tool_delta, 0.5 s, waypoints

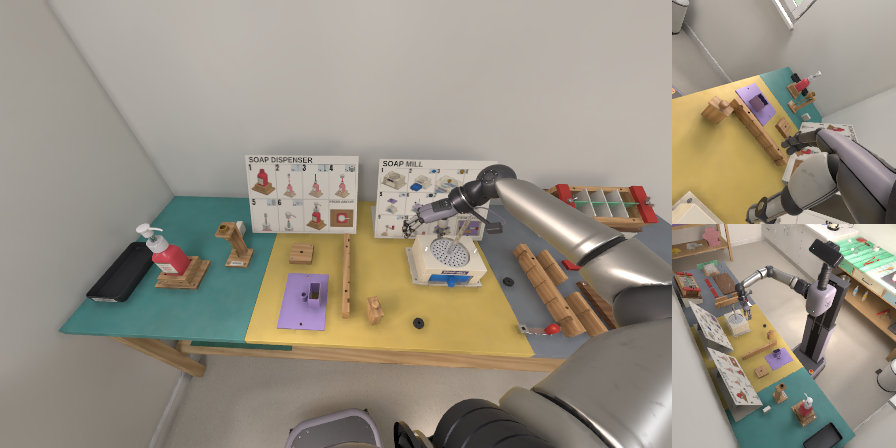R 233 449 397, 0 100 8, -100 -1 8, 76, tips 13 -5 104, 20 84 105, 6 83 105, -8 34 55. Base. Head -12 46. Camera 682, 0 72 70, 100 0 0

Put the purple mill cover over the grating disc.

R547610547492493430501t500500501i500500501m500500500r500500500 B500500500
